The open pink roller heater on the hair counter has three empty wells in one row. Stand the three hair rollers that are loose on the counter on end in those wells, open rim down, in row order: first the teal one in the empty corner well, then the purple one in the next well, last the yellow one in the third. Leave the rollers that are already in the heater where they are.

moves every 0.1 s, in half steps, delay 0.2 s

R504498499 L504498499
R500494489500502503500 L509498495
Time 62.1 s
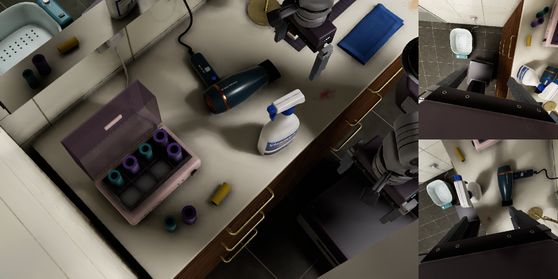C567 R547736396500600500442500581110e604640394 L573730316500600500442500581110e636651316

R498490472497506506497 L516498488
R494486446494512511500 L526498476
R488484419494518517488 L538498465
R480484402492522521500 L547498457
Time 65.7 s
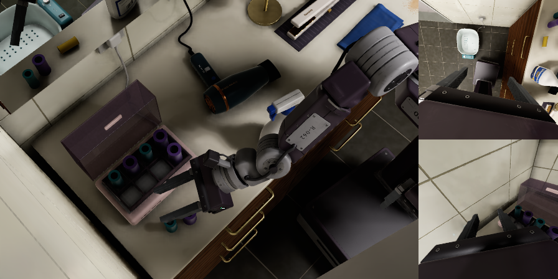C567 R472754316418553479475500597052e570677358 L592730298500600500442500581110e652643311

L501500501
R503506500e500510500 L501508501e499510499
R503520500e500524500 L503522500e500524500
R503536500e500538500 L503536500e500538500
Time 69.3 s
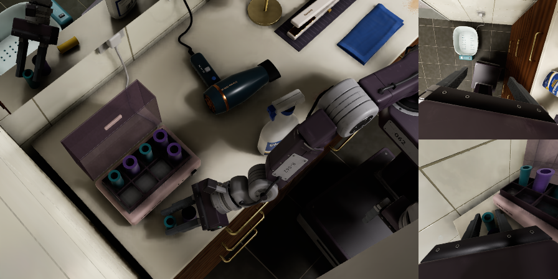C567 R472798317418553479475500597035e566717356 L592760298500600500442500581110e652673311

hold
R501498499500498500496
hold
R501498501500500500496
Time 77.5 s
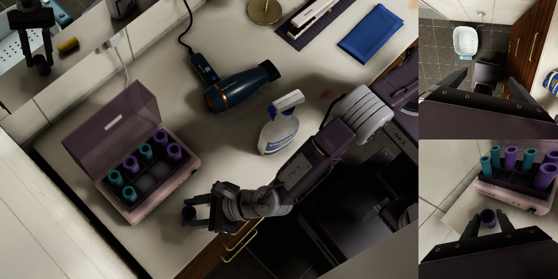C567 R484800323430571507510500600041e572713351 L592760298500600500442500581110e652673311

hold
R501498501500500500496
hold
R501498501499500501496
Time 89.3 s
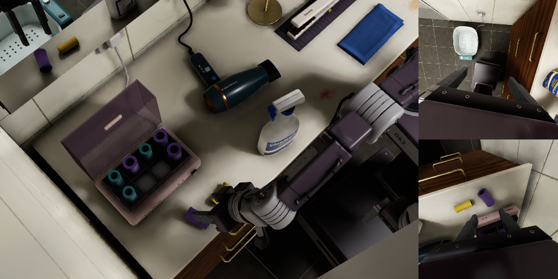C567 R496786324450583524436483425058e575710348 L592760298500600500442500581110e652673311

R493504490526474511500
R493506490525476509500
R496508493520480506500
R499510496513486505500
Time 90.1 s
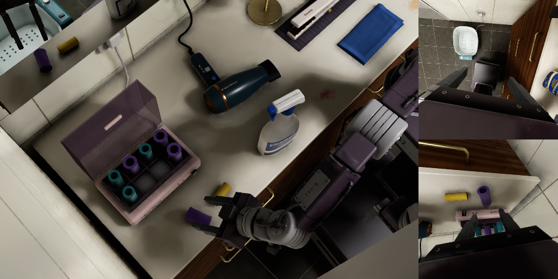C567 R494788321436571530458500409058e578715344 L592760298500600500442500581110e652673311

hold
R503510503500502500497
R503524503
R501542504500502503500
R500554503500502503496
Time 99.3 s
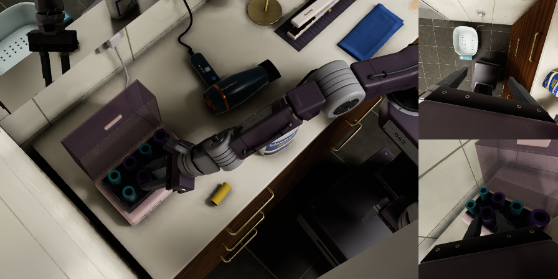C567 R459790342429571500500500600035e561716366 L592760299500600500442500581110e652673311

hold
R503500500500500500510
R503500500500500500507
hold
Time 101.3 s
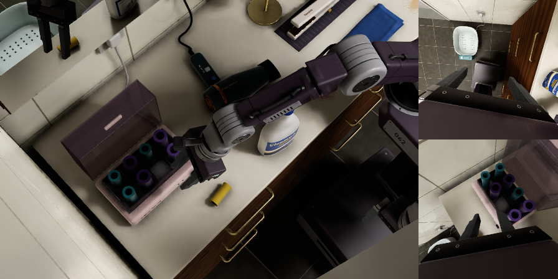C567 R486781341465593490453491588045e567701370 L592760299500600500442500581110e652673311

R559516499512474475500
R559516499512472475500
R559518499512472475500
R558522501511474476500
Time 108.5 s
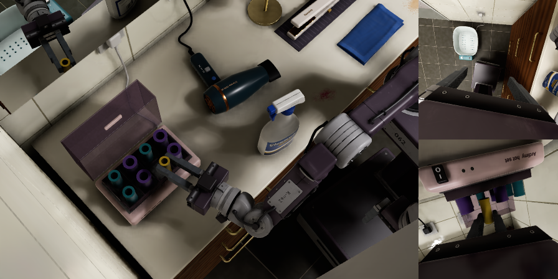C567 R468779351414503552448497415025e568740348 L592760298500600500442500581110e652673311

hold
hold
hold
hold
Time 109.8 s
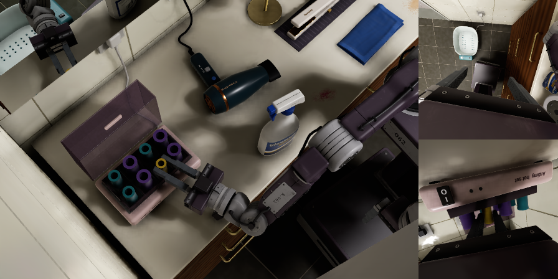C567 R467787352414500550450500414025e568750349 L592760298500600500442500581110e652673311

hold
R503500500499500499510
R503500500500500500506
hold
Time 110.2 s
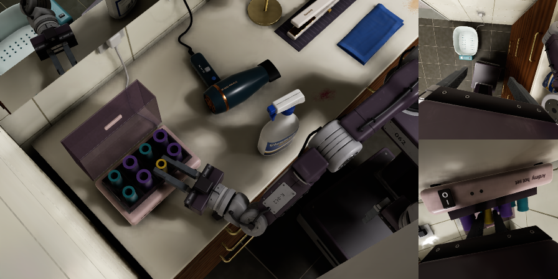C567 R467787352413500550450500413033e568751349 L592760299500600500442500581110e652673311

hold
R501494501
R501480501
R504462502
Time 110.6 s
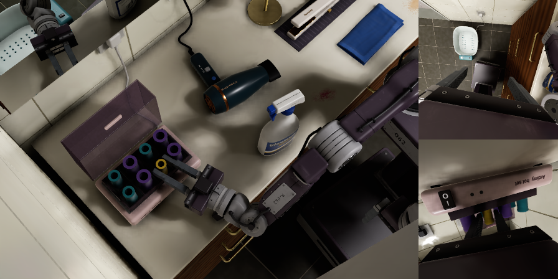C567 R467787351413500550450500413031e568751349 L592760298500600500442500581110e652673311

R508440500
R517424498499500499530
R536412494
R557410491499502501540
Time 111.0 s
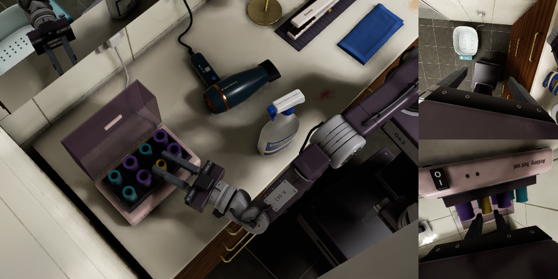C567 R468777351413500550450500413031e567737348 L592760298500600500442500581110e652673311

R574416489501502501532
R577428489
R565454491500502500500
R546478493
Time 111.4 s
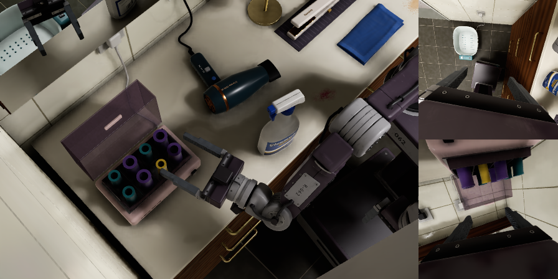C567 R482760349413500549451500413090e574715346 L592760298500600500442500581110e652673311

R524494497
hold
hold
hold
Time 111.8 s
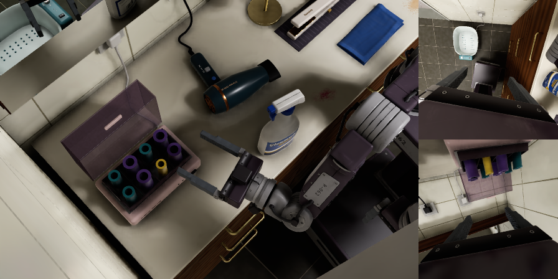C567 R488757348413500550450500413090e578711345 L592760298500600500442500581110e651673311

hold
hold
hold
hold
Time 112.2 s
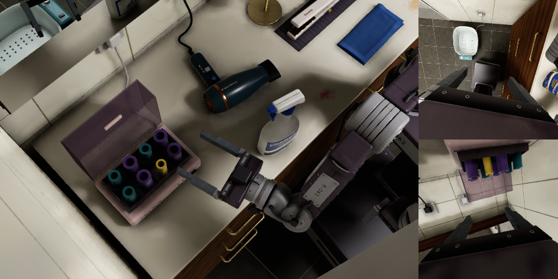C567 R488757348414500550450500414090e577711345 L592760298500600500442500581110e652673311

hold
hold
hold
hold
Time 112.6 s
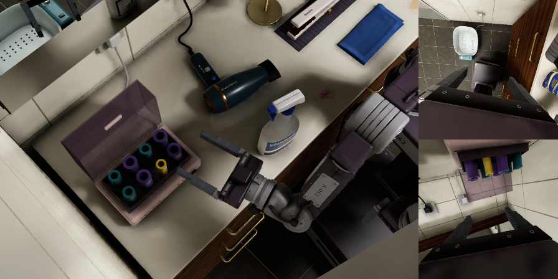C567 R487757348414500550450500414090e577711345 L592760298500600500442500581110e652673311

done
